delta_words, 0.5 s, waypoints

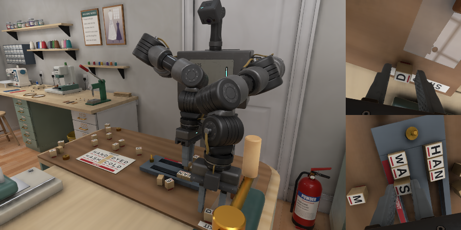R 44 378 654, -7 99 -11, -52 -13 -84, 23. L 86 391 436, -12 99 -11, 90 6 -43, 36. Base. Camera 433, -1 30 95, 100 2 0

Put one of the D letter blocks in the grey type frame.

R right 2 down 8 near 5 tipaway 7 tipright 4 close 4 L up 1 tipaway 0 close 16 B500500500
